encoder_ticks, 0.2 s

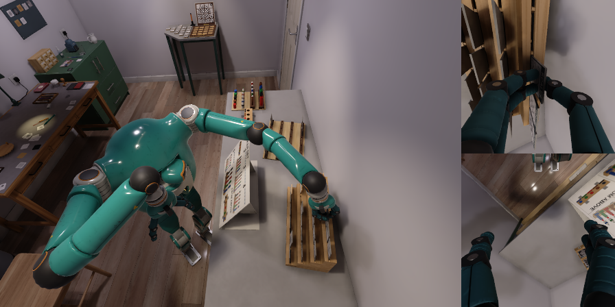R joints 104 57 -50 112 115 -110 -4, 352 -119 366, 0 0 -100, 0 100 0, 126, tips 0 -75 146, 12 74 147, -12 74 147. L joints 93 44 -70 45 -108 79 55, 704 315 194, 32 20 -92, 77 51 38, 0, tips 0 10 146, 12 -6 146, -12 -7 145. Torso joints 477. Base. Camera 744 -174 1041, -49 43 -76, 73 68 -8
3237,2697,1476,3323,3359,794,1997,126,0,-75,146,12,74,147,-12,74,147,3108,2547,1253,2557,817,2946,2673,0,0,10,146,12,-6,146,-12,-7,145,477,0,0,2048

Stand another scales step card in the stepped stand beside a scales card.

3238,2697,1476,3323,3360,793,1997,126,0,-75,146,12,74,147,-12,74,147,3107,2551,1252,2565,815,2946,2678,4,0,12,145,12,-10,146,-12,-11,145,477,0,0,2048
